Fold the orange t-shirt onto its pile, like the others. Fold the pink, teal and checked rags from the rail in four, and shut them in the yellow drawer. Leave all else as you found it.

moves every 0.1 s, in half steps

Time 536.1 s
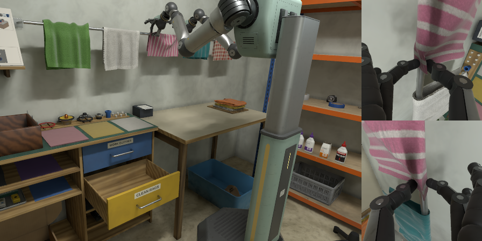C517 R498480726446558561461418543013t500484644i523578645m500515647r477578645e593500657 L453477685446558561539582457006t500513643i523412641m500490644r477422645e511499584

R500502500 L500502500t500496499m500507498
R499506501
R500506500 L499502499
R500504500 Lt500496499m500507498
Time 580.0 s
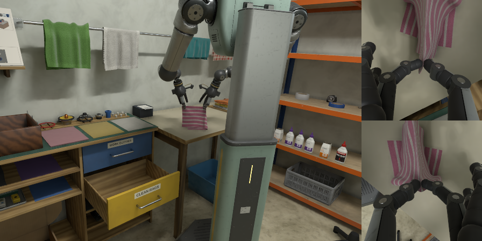C517 R549595653467593513496485599000t500489644i523580644m500506646r477579644e631533595 L514593652531594516505516401000t500512644i523422645m500494644r477422645e487530566

R508450483508498502500t500505498 L505450477508498500500t500494498m500508497e425480479
R510456475508498500500 L509456467508498500500t500492497m500510496e443488473
R512464472510496500500m500493497 L510464463508498500500t500491496m500512494e460498469
R514474474508496500500m500494497 L512474464506498499500t500489495m500514493e468498470
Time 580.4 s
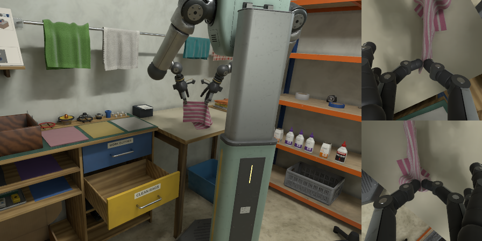C517 R550585648465592519493477597000t500489644i523580644m500506646r477581644e635535592 L516583645530592524506523403000t500511644i523422645m500494645r477422645e475529560

R514484474504496499500 L514484466504496499500m500515493e471496475
R516490475502494500500i500499500e519500496 L515490469502494498500e472492477
R518492473502494500500e531494501 L516492467502494500500e472490479
R521492472502494500500t500506498m500492497e538490506 L520492466502496500500e473490482
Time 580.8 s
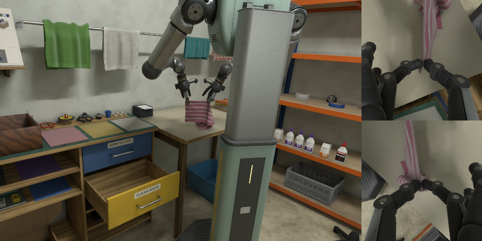C517 R553582642465591520490475596000t500489644i523579644m500506645r477581644e640535591 L520581638529592527510525404000t500511644i523422645m500494645r477422645e468527554

R525492469502494500500t500505498m500493497e543486510 L525492462502494500500e475490484
R527492469502494500500t500506498i500499501m500491496e549482511 L527492461e476490487
R530492468502494500500t500508497m500489495r500499500e549480509 L529492461502494500500e478488487
R532494468502494500500t500509496m500487494e552480507 L531494460502494500500e480488489
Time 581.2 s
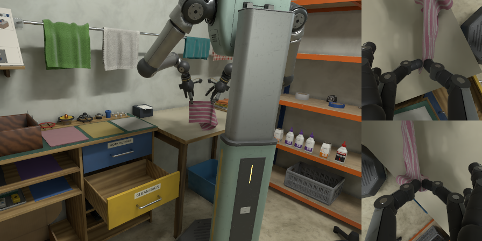C517 R559581636464591520485473595000t500490644i523579645m500506646r477580644e650532592 L526580630528591530514527405000t500511644i523422645m500494645r477422645e463525550

R534496467500494500500t500510496m500485493r500499500e554476506 L534496458502494498500e481490492
R536496465500494500500t500511495i500499500m500483492r500498501e556474504 L536496459e480486498
R539496464502494500500e557478494 L539496455500496500500e487490501
R539498464 L536496457502494500500e498500498
